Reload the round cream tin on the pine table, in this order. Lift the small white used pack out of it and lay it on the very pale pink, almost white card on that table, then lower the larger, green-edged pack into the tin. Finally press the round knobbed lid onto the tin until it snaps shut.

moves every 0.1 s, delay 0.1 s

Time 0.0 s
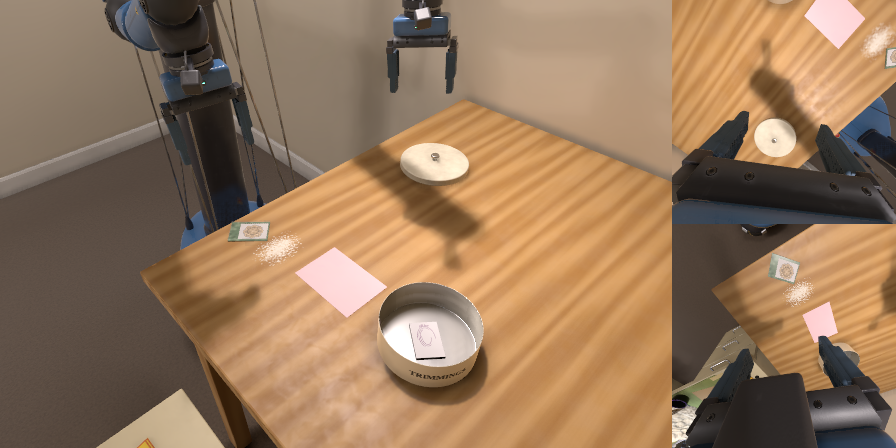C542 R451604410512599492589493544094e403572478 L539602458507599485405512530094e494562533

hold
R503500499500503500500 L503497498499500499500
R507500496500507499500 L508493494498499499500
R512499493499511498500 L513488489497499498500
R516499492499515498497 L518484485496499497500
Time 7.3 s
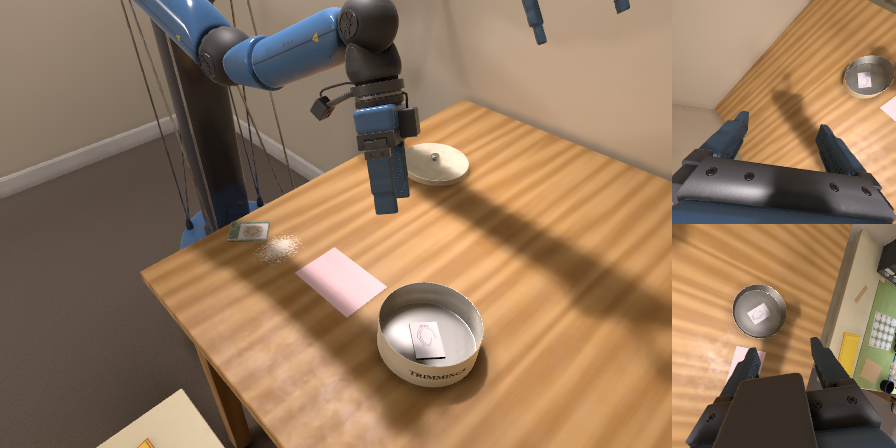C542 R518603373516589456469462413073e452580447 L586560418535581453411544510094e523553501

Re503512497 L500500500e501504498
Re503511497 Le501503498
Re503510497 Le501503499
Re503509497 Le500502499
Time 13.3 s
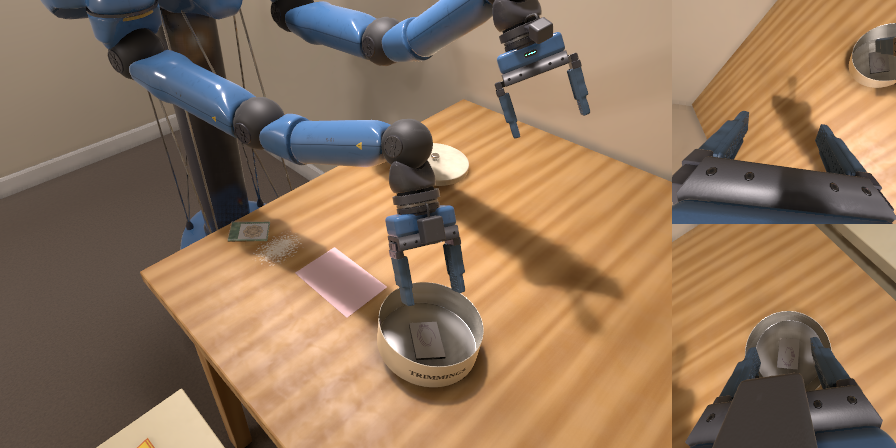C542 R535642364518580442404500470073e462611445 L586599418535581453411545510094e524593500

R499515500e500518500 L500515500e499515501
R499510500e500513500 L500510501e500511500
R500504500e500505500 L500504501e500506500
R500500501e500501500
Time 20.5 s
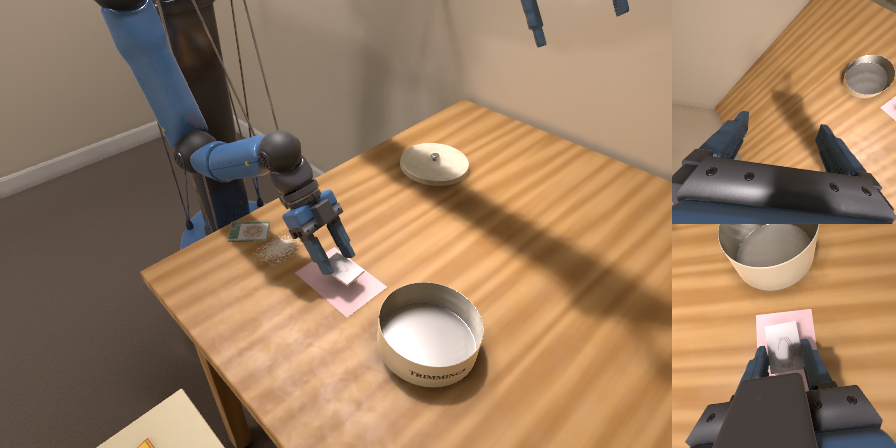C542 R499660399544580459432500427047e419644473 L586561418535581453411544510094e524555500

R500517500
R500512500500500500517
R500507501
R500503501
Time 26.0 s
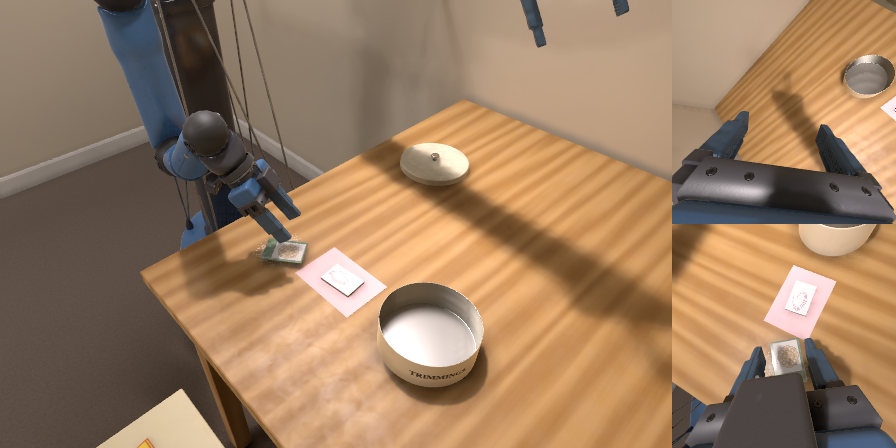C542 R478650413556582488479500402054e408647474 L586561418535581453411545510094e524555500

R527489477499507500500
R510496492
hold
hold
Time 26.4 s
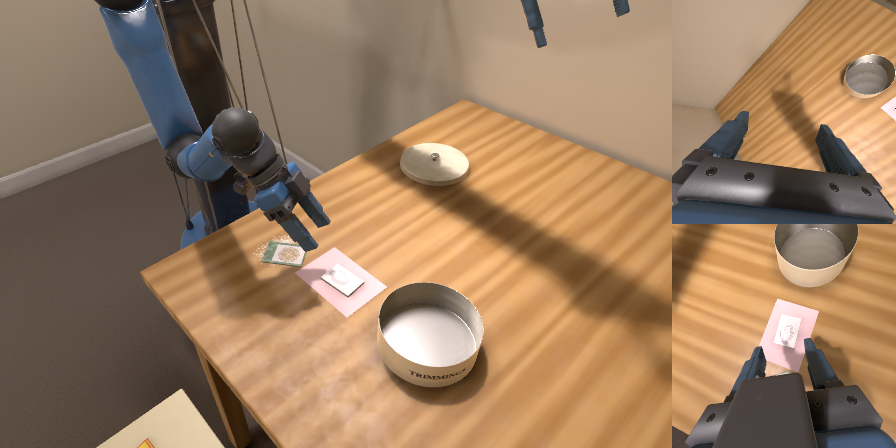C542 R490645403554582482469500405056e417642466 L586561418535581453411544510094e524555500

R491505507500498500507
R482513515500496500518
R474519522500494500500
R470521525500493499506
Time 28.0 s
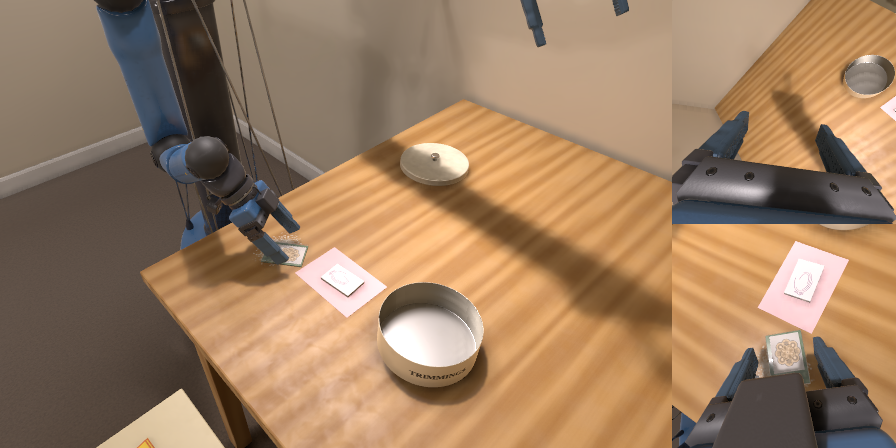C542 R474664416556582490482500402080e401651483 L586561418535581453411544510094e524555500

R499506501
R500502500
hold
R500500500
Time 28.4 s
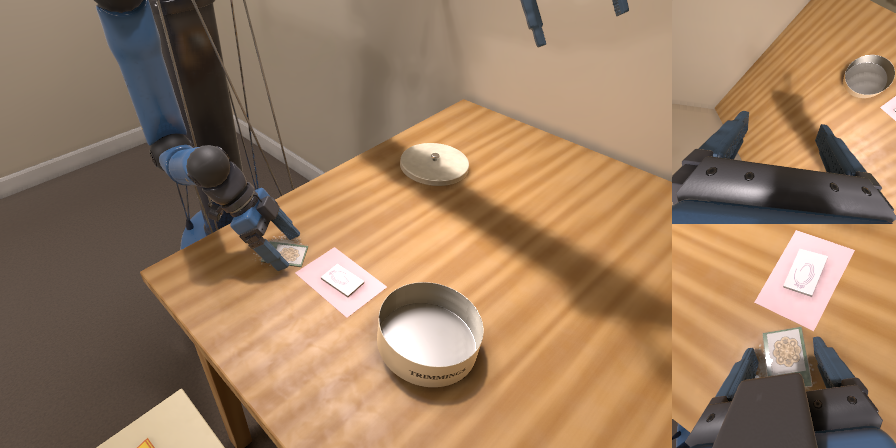C542 R474668416556582490482500402079e400651484 L586560418535581453411544510094e524555500

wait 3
R500500500500500500493
R500500500500500500504
hold
L500500500
R501494500
R502482499
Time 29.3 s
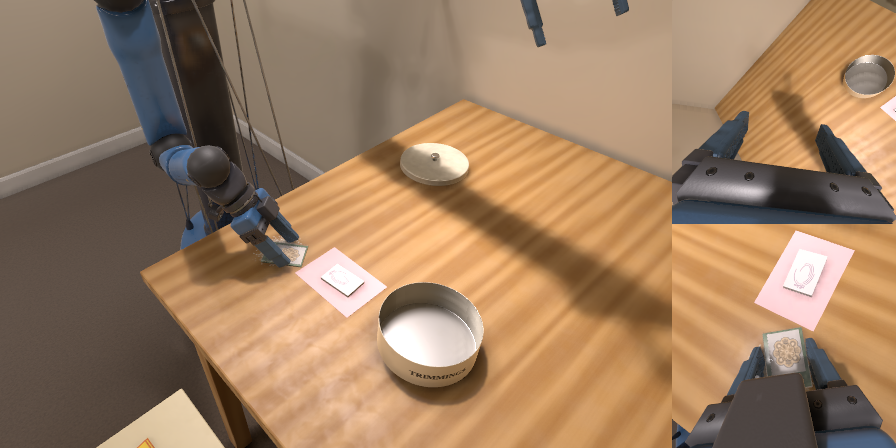C542 R474668416556582490482500402060e400651484 L586561418535581453411544510094e524555500

R509473492500503500500
R521471482500506500500
R531473474500508500500
R536477470500509500500
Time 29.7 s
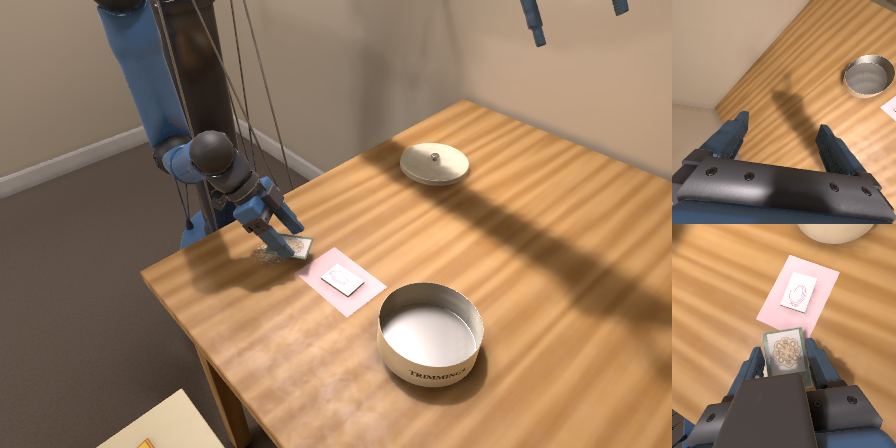C542 R479658412556582487478500402060e406649477 L586560418535581453411545510094e524555500

R538480468500510500500
R538480468500510500500
R538480468499510499500
R538480468499510499500
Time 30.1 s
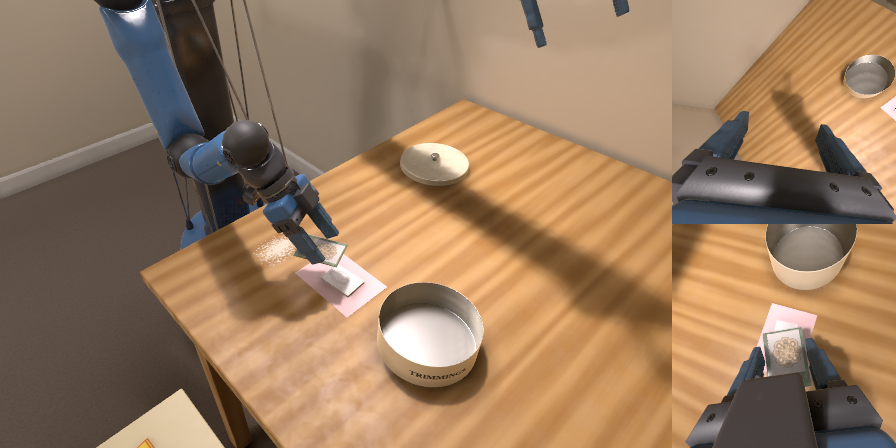C542 R495648398553583480464500407060e420640463 L586561418535581453411544510094e524555500

R537480468500511500500
R537480468500511500500
R538481468499510500500
R537481468499510500500
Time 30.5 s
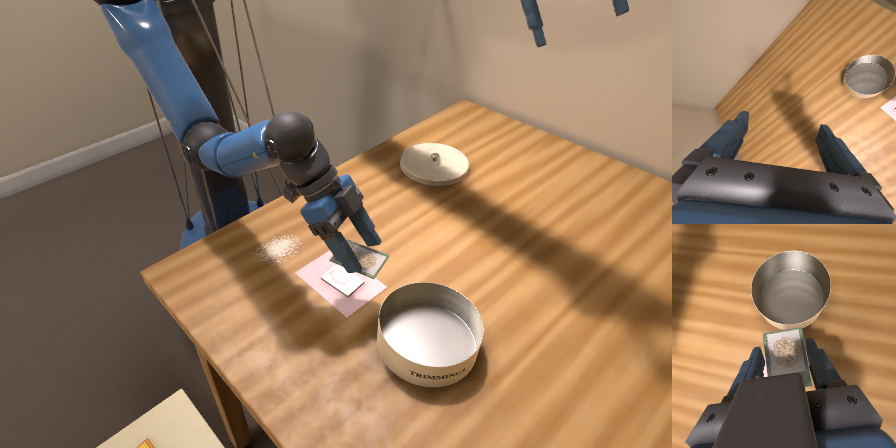C542 R512640384549582472449501414060e434626453 L586561418535581453411545510094e524555500

R536481469499510499500
R534481470499510499500
R530484474500508500500
R523488480500506500500
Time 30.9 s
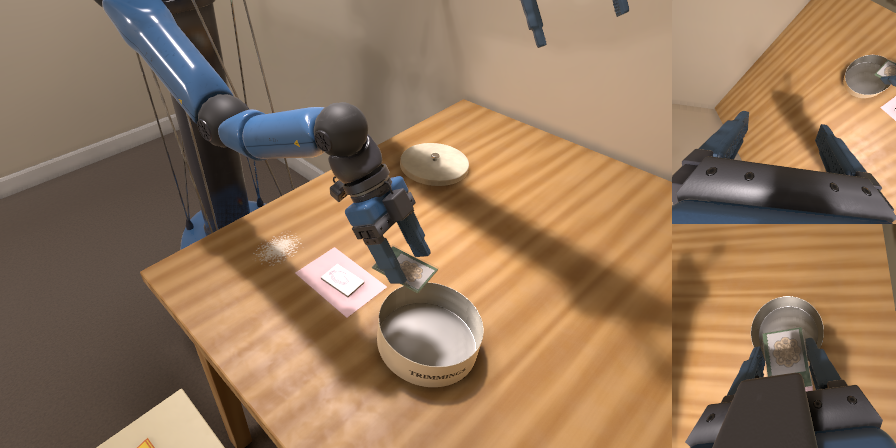C542 R529632370544582464437500422060e447606444 L586561418535581453411545510094e524555500

R514492487499504500500
R505496494499502500500
hold
hold
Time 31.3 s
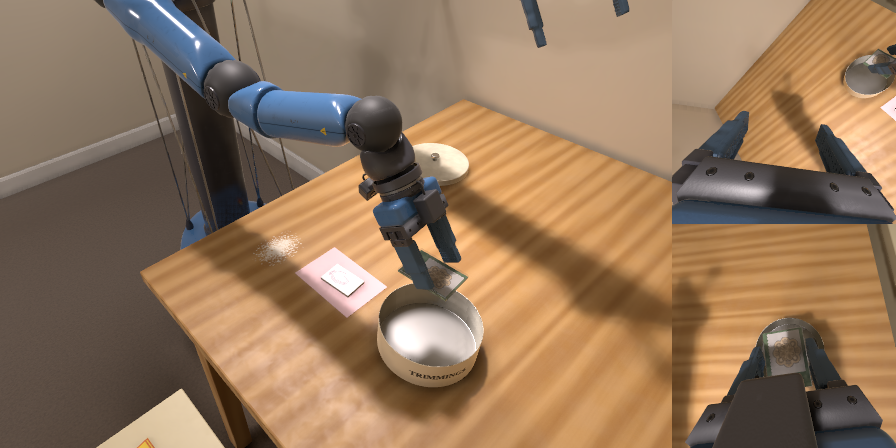C542 R536628364542582461432500427060e453591441 L586561418535581453411544510094e524555500

hold
hold
R500502501 L500501501
R500507501e500508500 L500507501e500508500
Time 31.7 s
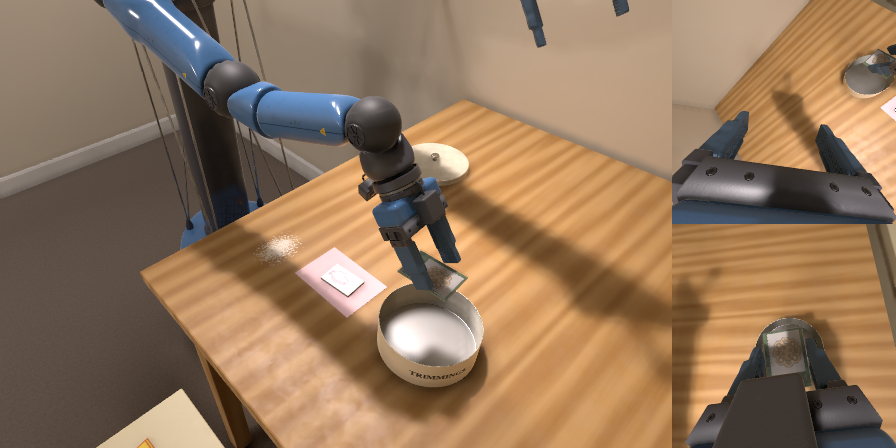C542 R536628364542582461432500427060e453592441 L586561418535581453411544510094e524555500

R500515500e500516500 L500515500e500515500
R500522500e500521500 L500522500e500521500
R500525499e499522500 L500525500e500526500
R500525500e499522500 L500525500e500526500
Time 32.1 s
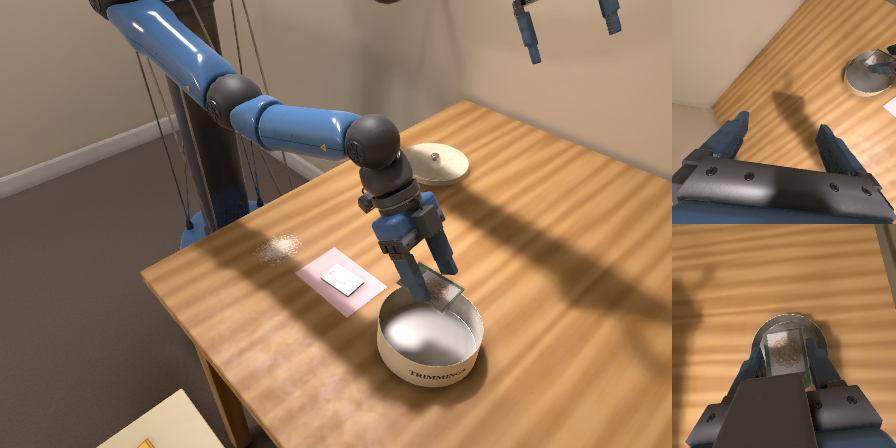C542 R536636364542582461432500427060e453598441 L586569418535581453411544510094e524562500

R499521501e500521500 L499520500e500521500
R499517501e500519500 L499517500e500518500
R500516500e500518500 L499517501e500517500
R500513500e501518499 L500513501e500513500
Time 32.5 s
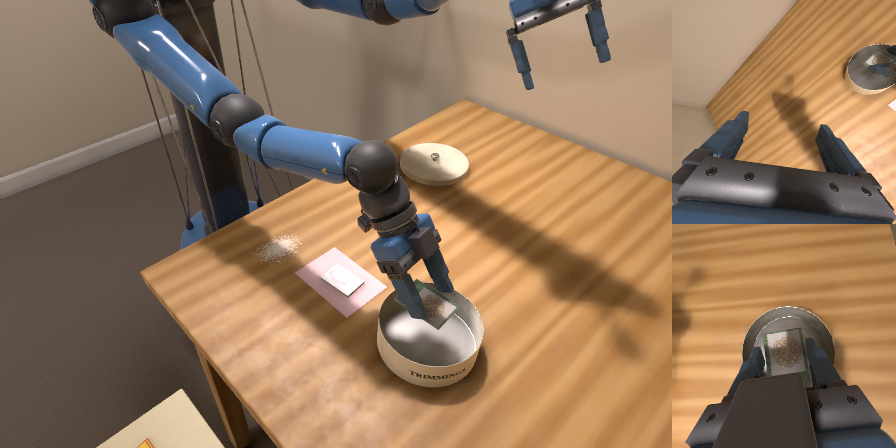C542 R536645364542582461432500427060e453607441 L586578418535581453411544510094e524572500

L500505500
hold
hold
hold
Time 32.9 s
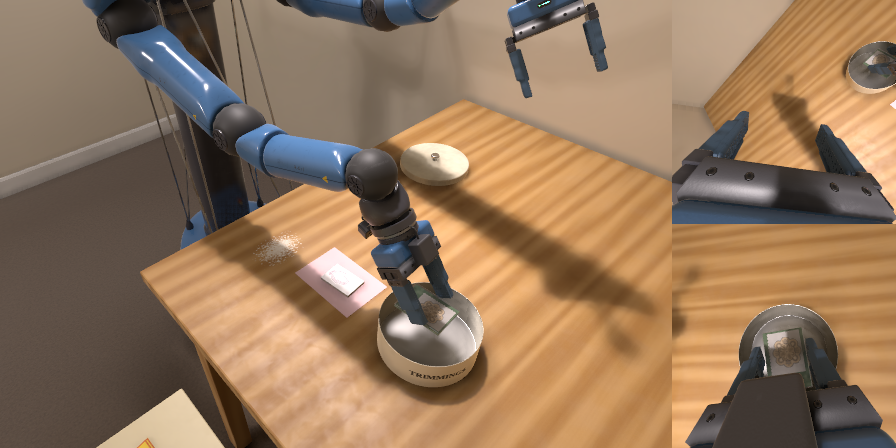C542 R536648364542582461432500427060e453612441 L586580418535581453411544510094e524575500

hold
R500509500
R500518500
R500525500
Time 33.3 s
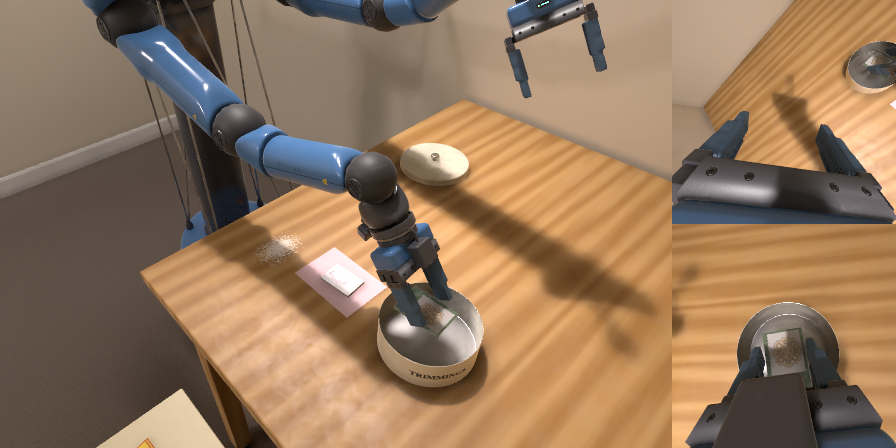C542 R536651364542582461432500427060e453612441 L586581418535581453411544510094e524575500

R500528500500500499500
R500527500
R500523500
R499517500
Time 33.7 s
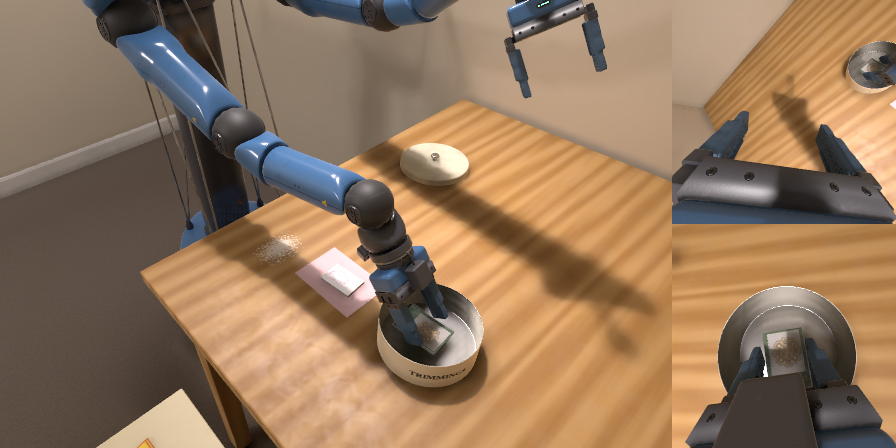C542 R536662364542582461432500427060e452614441 L586580418535581453411544510094e524575500

R499511500500500500517
R500506500
R500502500
R500501501
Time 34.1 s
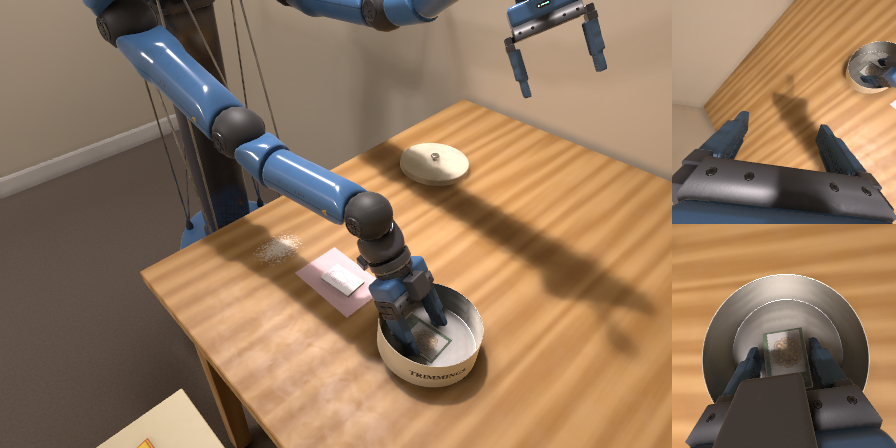C542 R536667364542582461432500427075e453614441 L586580418535581453411544510094e524575500

hold
hold
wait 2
R500488500
R500474500
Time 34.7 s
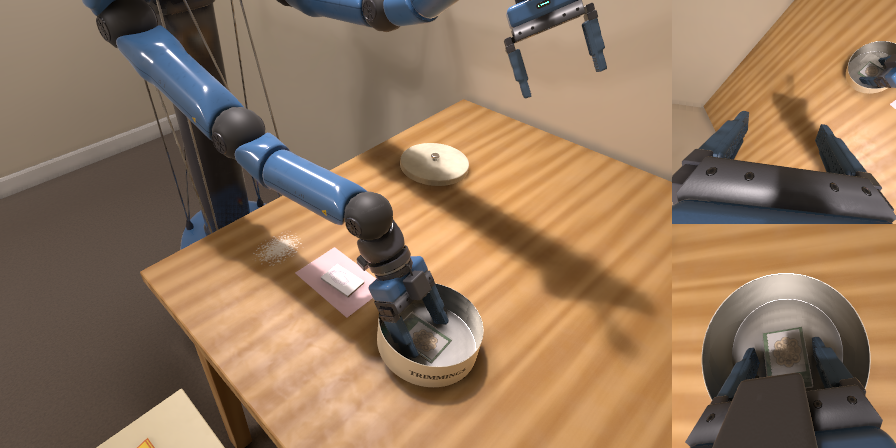C542 R536667364542582461432500427077e453614441 L586581418535581453411544510094e524575500

R500459500
R500453503501501500497
R501462514505504498500
R504477526510506495500
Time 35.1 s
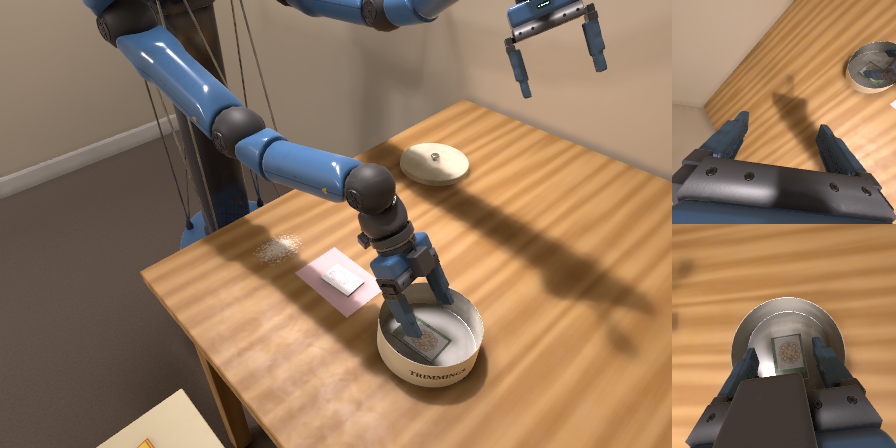C542 R536651364542582461431501427077e453613441 L586581418535581453411544510094e524575500

R505492533513508494500
R506500537514510494497
R506503538515510494500
R506503538515510494500
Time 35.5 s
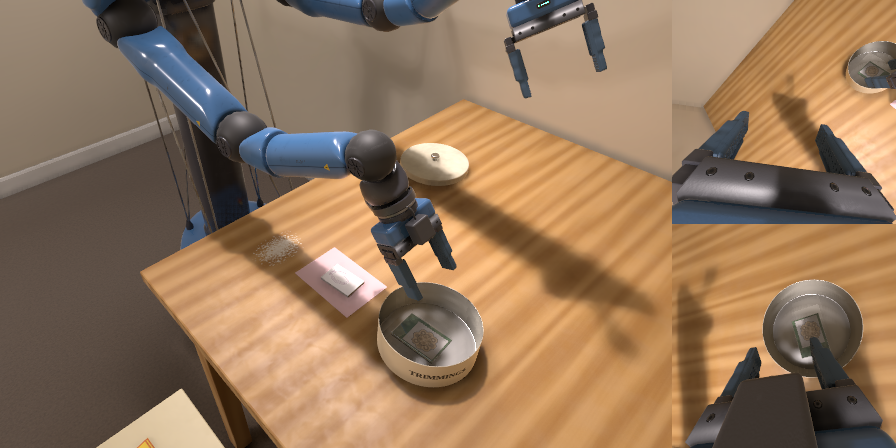C542 R538646378545584471424519438071e453619445 L586581418535581453411544510094e524575500

R506503538515510494500
R505503538515510495495
R505503538515510496500
R506503537515510496500
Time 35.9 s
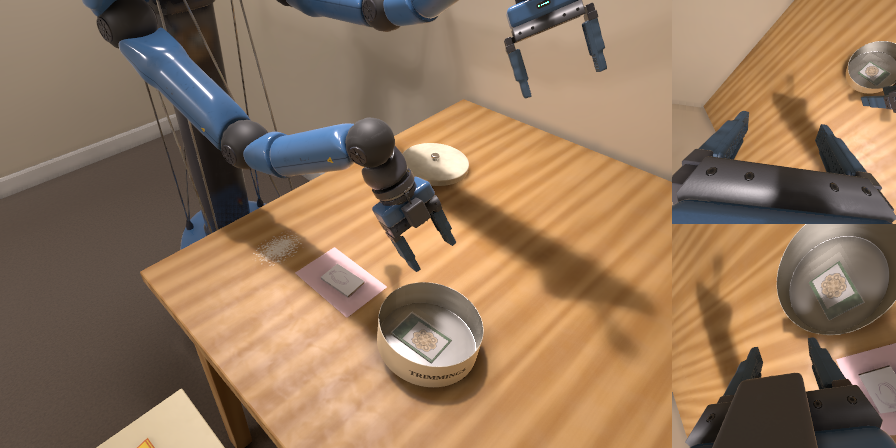C542 R540647395549586483418538457066e453626450 L586581418535581453411544510094e524575500

R506503537515510496500
R505502538516510497496
R505502538516510497500
R506502538516509498500
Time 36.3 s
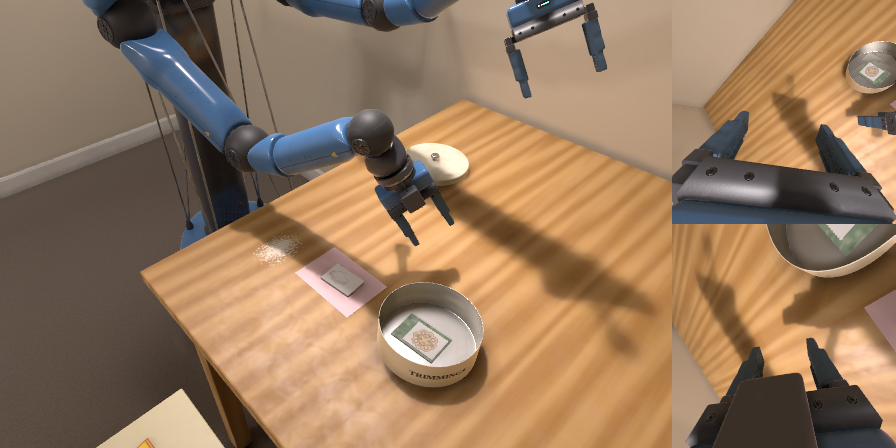C542 R543648412552585495416550481062e453632456 L586581418535581453411544510094e524575500

R505503538516509498500
R505502538516510498496
R505502537516510499500
R506501537516509499500
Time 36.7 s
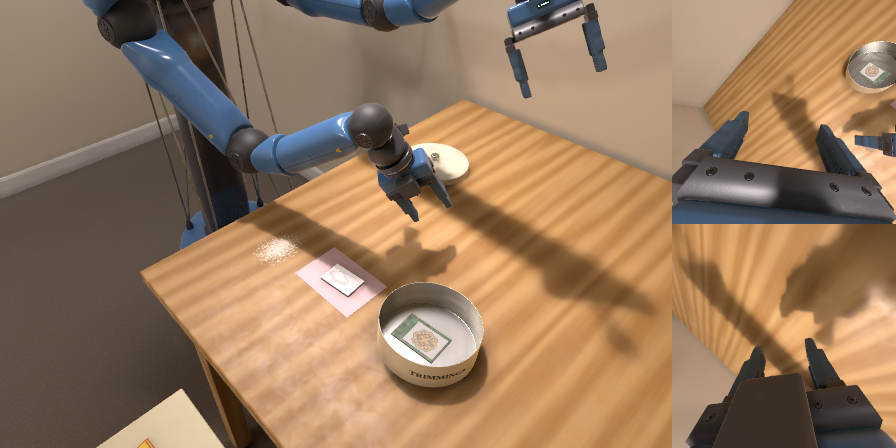C542 R545649429555583507417555507058e452637461 L586581418535581453411544510094e524575500

R506502538516509500500
R505501538516509500495
R505502538516509501500
R505502538516509501500
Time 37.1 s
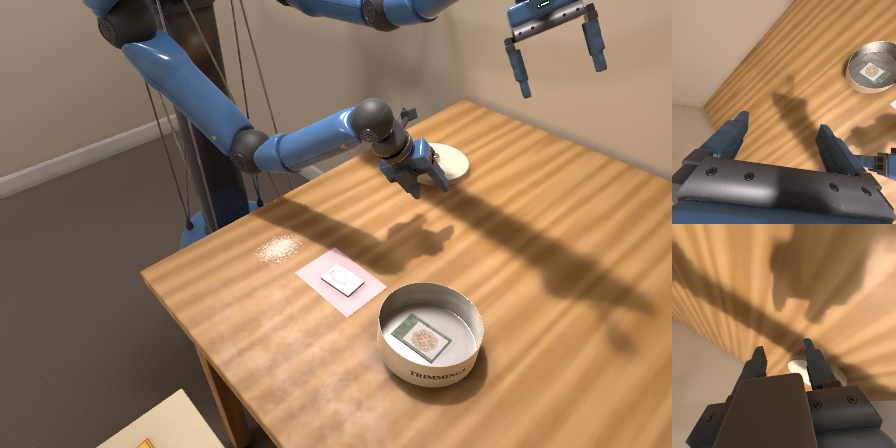C542 R548650445557580519420550532053e452641467 L586581418535581453411544510094e524575500

R505501537516509501500
R505501537517509501496
R505501537517508502500
R506501538516508503500
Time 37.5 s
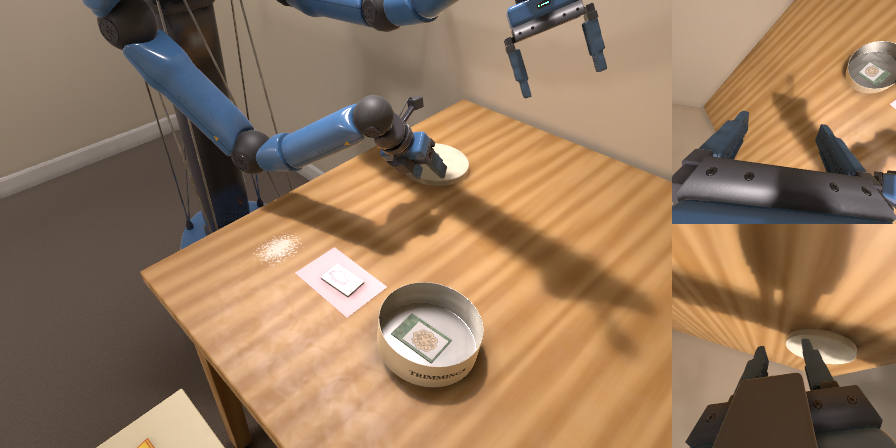C542 R550651462560574530425537555049e450644473 L586581418535581453411544510094e524575500

R505501538516508503500
R505502537517508503496
R505501536517507503500
R504501534515506503500
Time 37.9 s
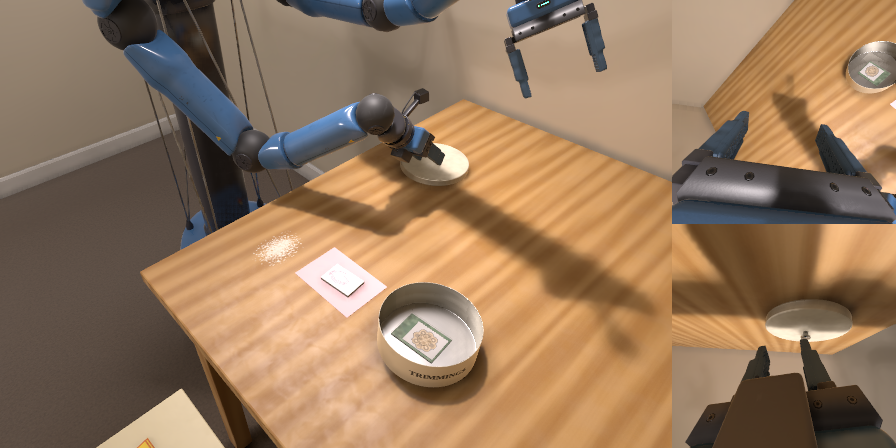C542 R553652479561568541432518571045e450647478 L586581418535581453411544510094e524575500

R503501527512505503500
R503500519508504502500
R501500510504502501500
hold
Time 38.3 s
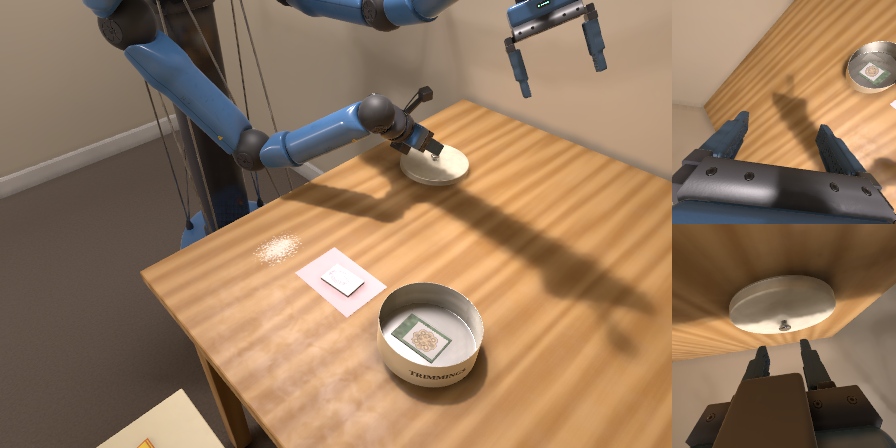C542 R555652491562562548438501578045e449649483 L586581418535581453411544510094e524575500

hold
hold
R505507504
R510514508
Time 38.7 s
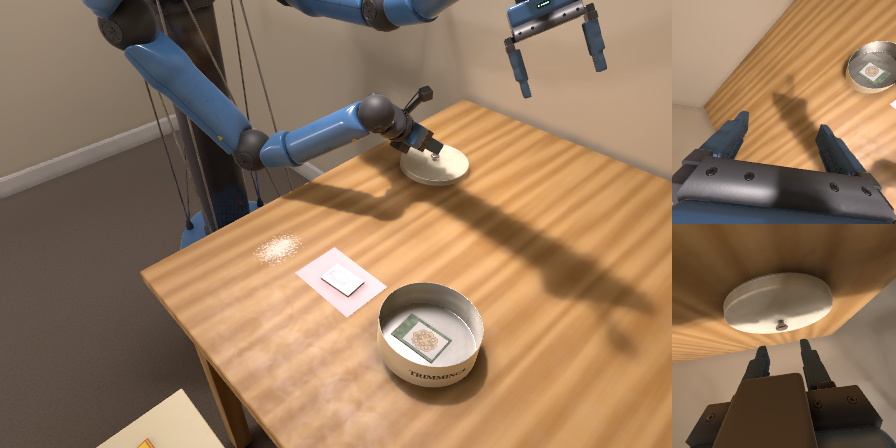C542 R555653492562562549438500578045e449649483 L586581418535581453411544510094e524575500

R512517509
R511518509
R508514507
R505509504500500499460
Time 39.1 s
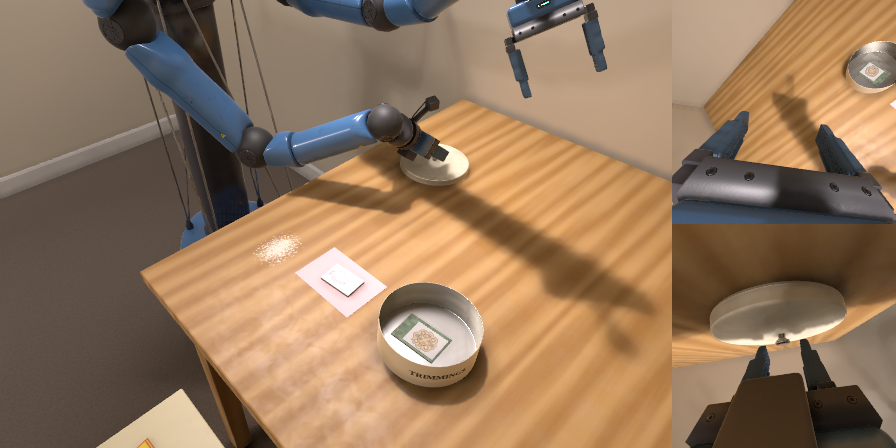C542 R560661496561562549438500578045e450649485 L586581418535581453411544510094e524575500

R502505502500500499460
R500503501500500500460
R500501500
R500500500500500500463
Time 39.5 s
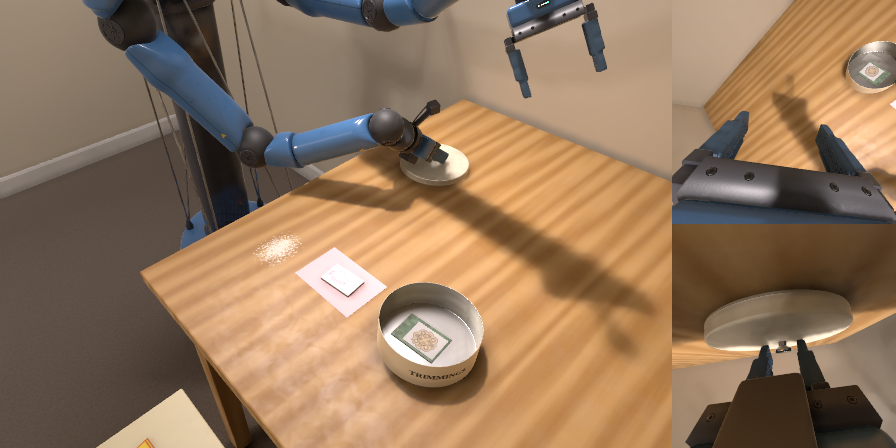C542 R561663497562562549438500578030e450649485 L586581418535581453411544510094e524575500

hold
hold
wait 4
R499487498
R497476493500502500500
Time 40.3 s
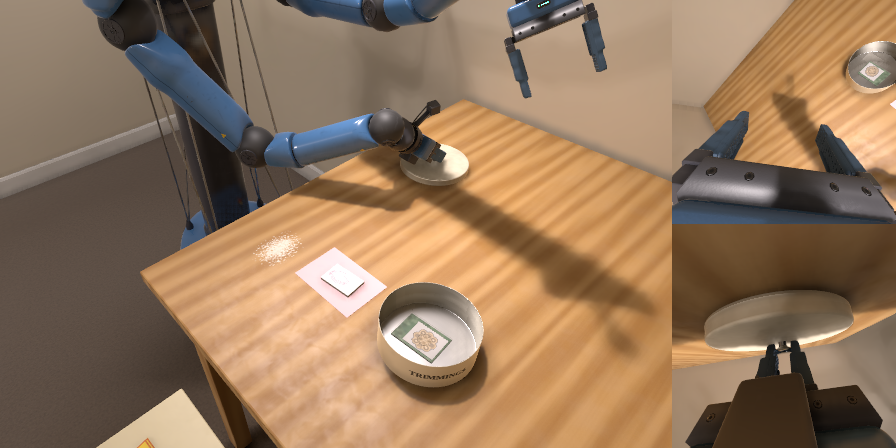C542 R561662497562562549438500578020e450649485 L586581418535581453411544510094e524575500

R491475478500506500500
R485479462500510500500
R482485452501512500500
R480491449500513500500
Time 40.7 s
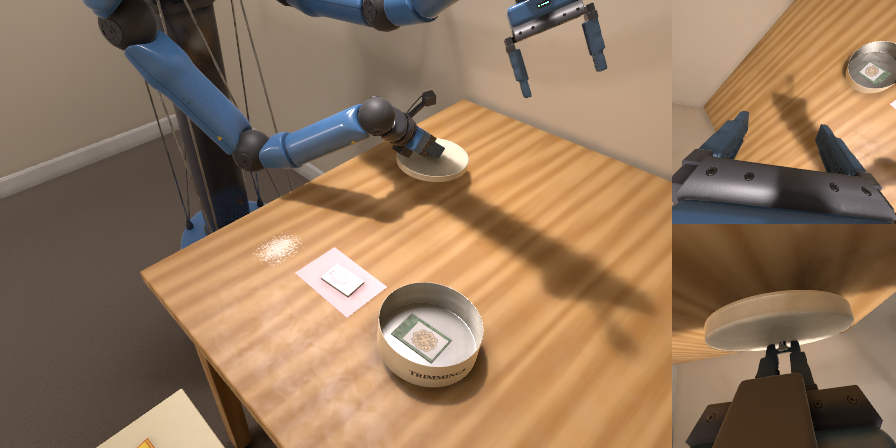C542 R556652484567561542447500585020e448649482 L586581418535581453411544510094e524575500

R480493448500513500500
R480492449500513500500
R480492449500513500500
R479493449500513500500
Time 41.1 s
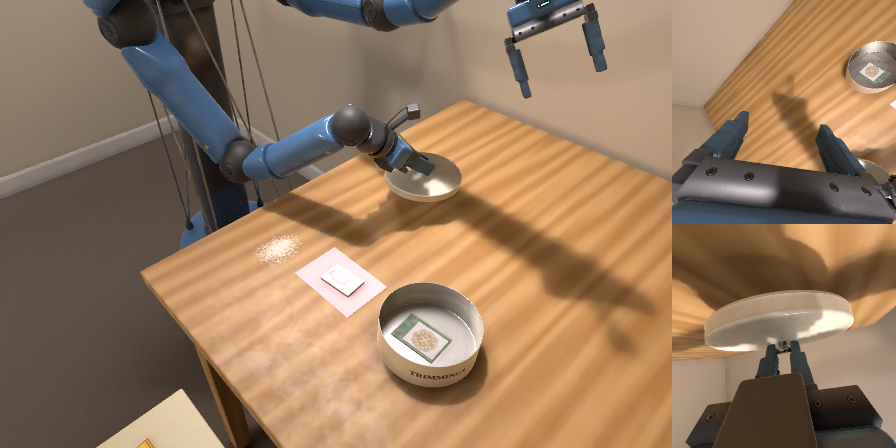C542 R547649461574561528465500594020e442653476 L586581418535581453411544510094e524575500

R479493449500513500500
R479492448500514500500
R479492448500514500500
R479492449499513500500
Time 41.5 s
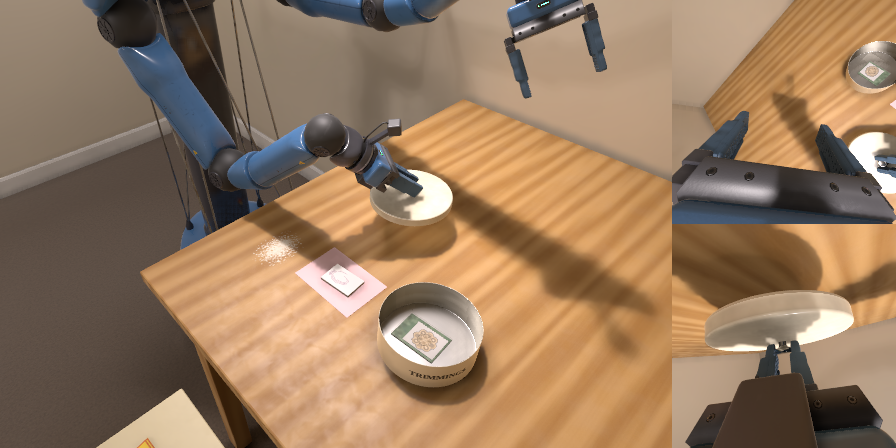C542 R538646438578561512485500599020e437654469 L586581418535581453411544510094e524575500

R479492449499513500500
R479492448500514500500
R479493450500513500500
R480493453500512500500
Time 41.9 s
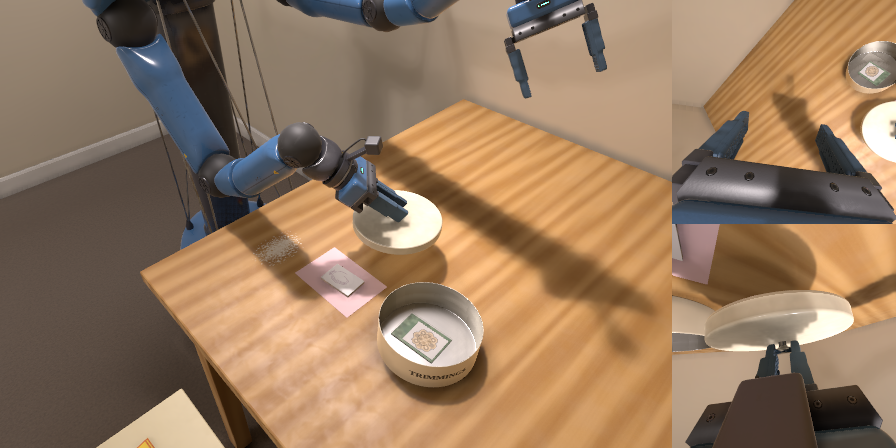C542 R528642415579561496506500600020e433653462 L586581418535581453411544510094e524575500

R484494463500510500500
R489496475499507500500
R495497487499504500500
hold
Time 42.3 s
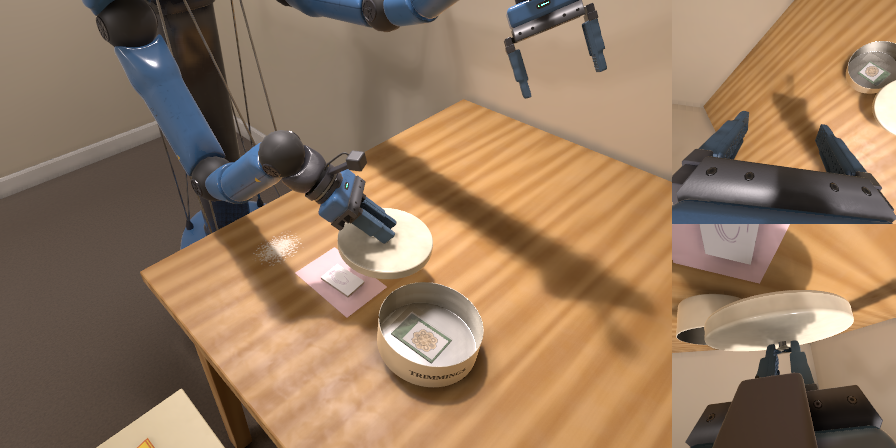C542 R522641400578561485519500598020e431651456 L586581418535581453411544510094e524575500

hold
hold
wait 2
R504500490
R509500478
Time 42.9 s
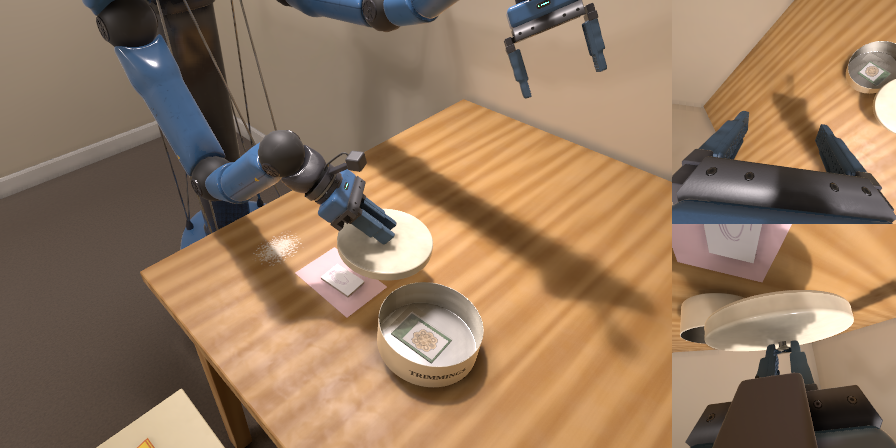C542 R522640400577561485519500598020e431650456 L586581418535581453411544510094e524575500

R514501467
R518501460500500500500
R519501456
R519501455
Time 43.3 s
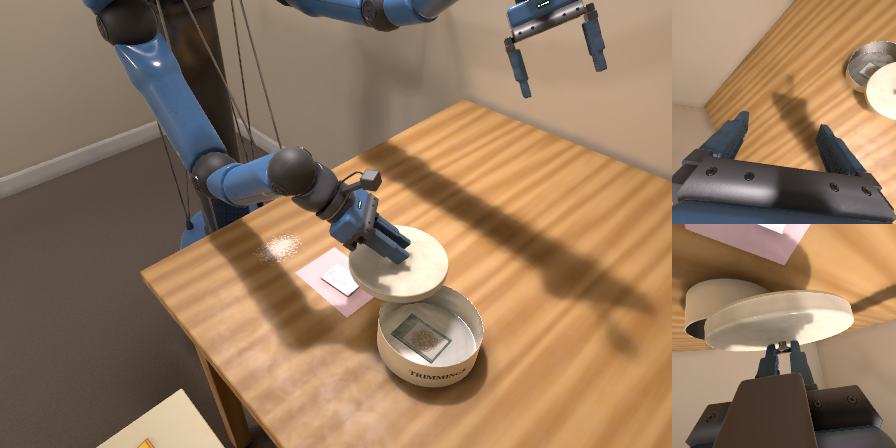C542 R528641386577562485519500598020e435642448 L586581418535581453411545510094e524575500

R518501457
R517502462
R511508473
R505515485
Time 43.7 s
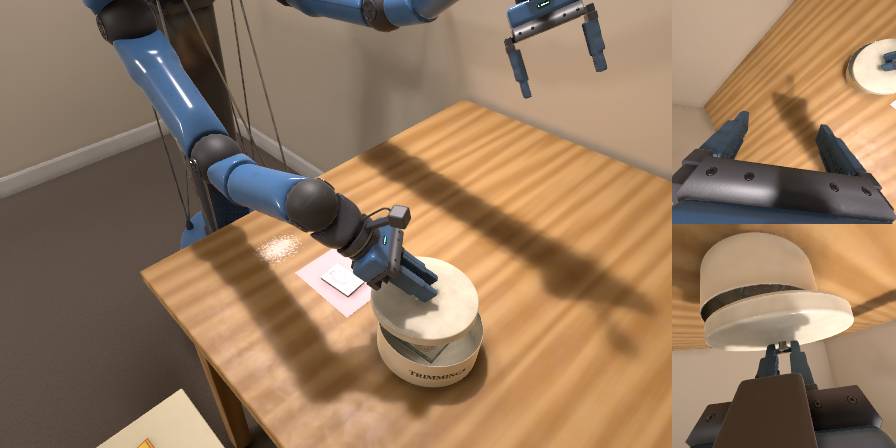C542 R536643367577562486519500598020e441623436 L586581418535581453411545510094e524575500

R502516494
R501511498
R500508500
R500508501
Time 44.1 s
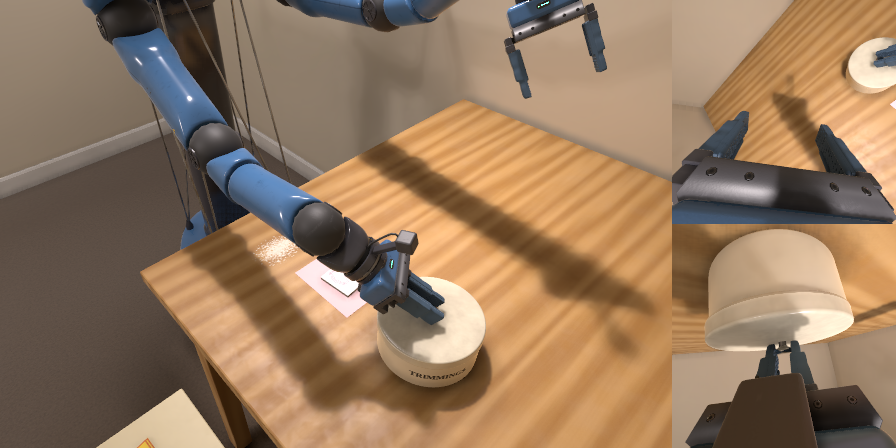C542 R538649363578561485519500598020e442618434 L586581418535581453411544510094e524575500

R500506501
R500502500
hold
hold
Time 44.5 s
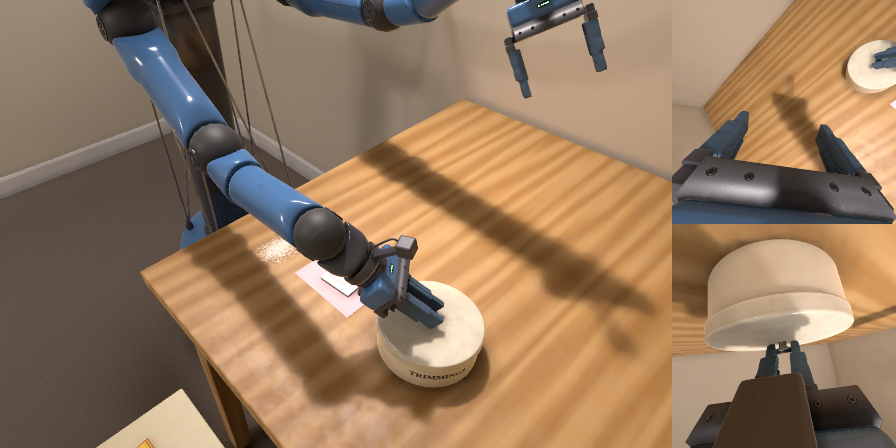C542 R538651363578561485519500598020e442618434 L586580418535581453411544510094e524575500

R500503500
R500505500
R499507500
R499508500
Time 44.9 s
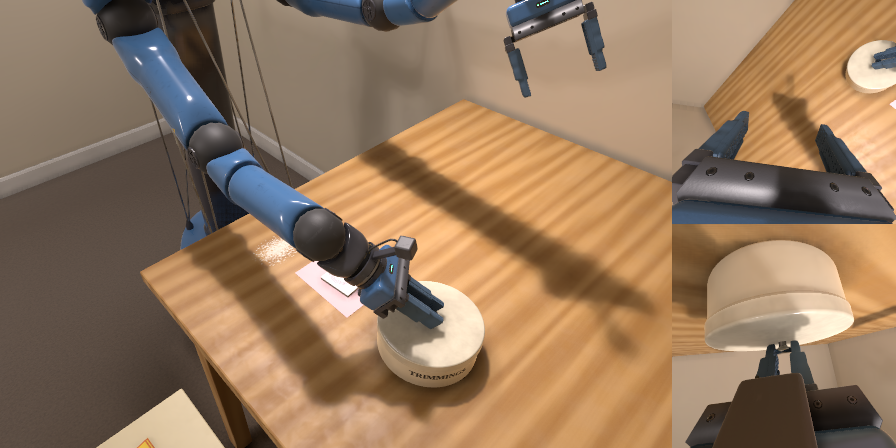C542 R538651363578561485519500598020e442618434 L585580418535581453411545510094e524575500

R500510500
R500512500
hold
hold
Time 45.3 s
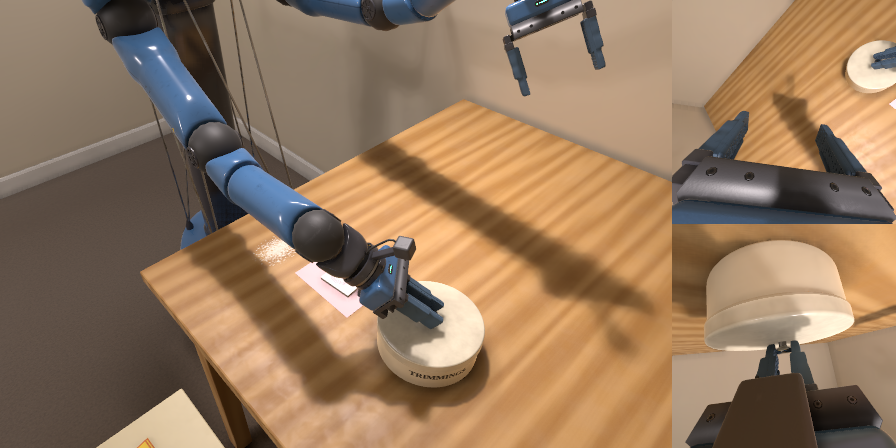C542 R538651363579560485519500598020e442618434 L585580419535581453411545510094e524575500

R499508500
R499505500501500502524
R500504500
hold
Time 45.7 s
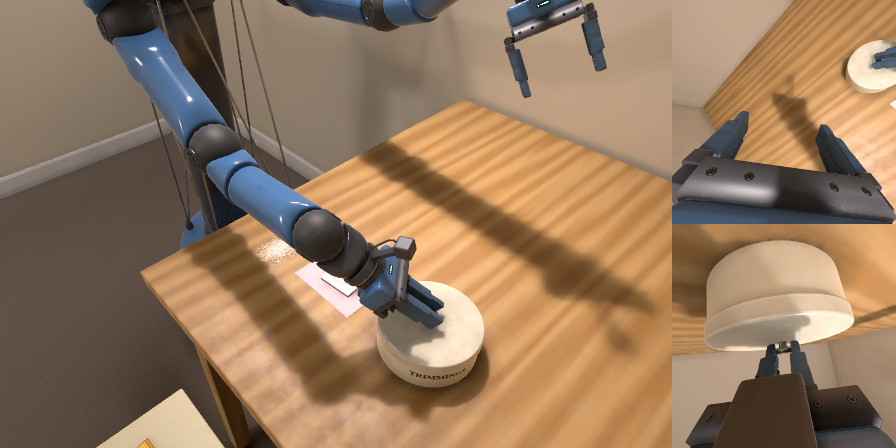C542 R538651363578561485519500598020e442619434 L586581418535581453411544510094e524575500

L500500500
hold
R500503500
R499502500
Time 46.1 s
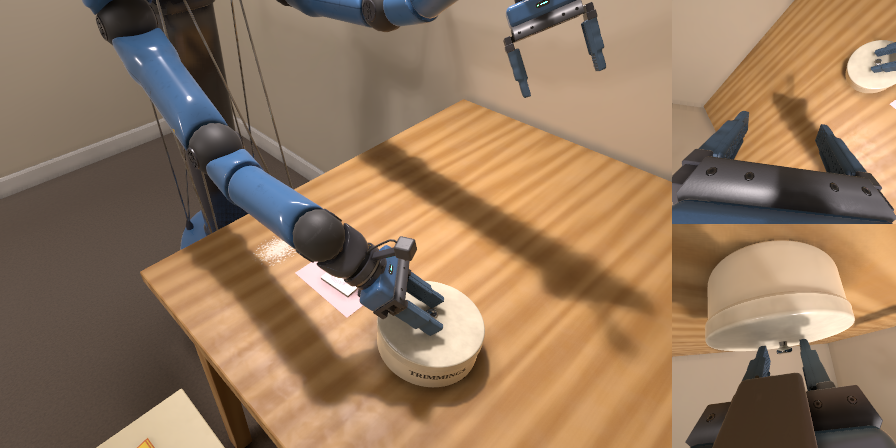C542 R538651363578561485519500598044e442618434 L586580418535581453411545510094e524575500

R497493501
R493482502500500501519
R484470503
R475466505500500500540
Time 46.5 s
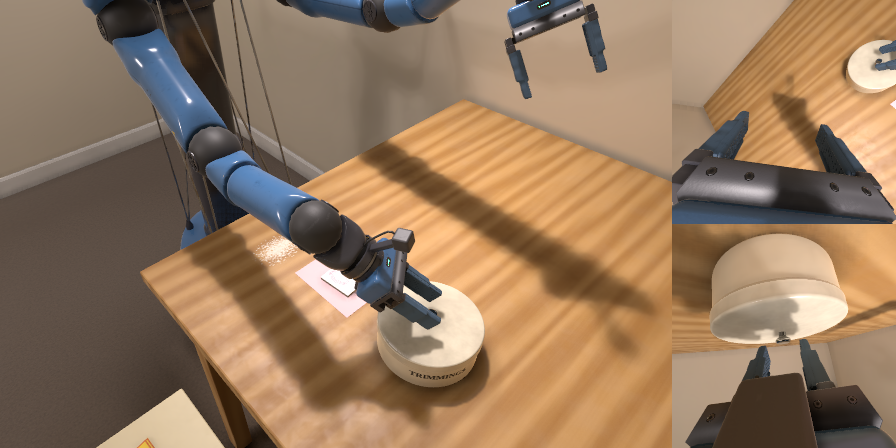C542 R536646364577562485519500598044e442620435 L586581418535581453411544510094e524575500

R471465506
R471468506500500500530
R477476504
R484483503
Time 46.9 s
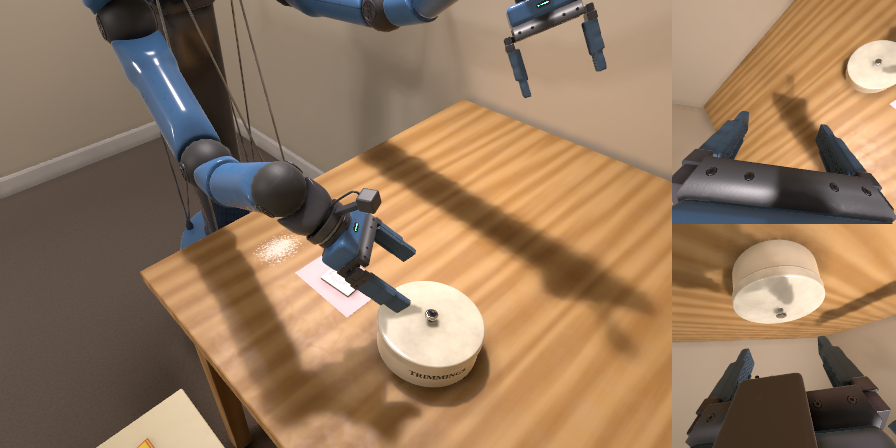C542 R523632366577561484520501598094e436627435 L586580418535581453411544510094e524575500

R492491502
hold
hold
hold
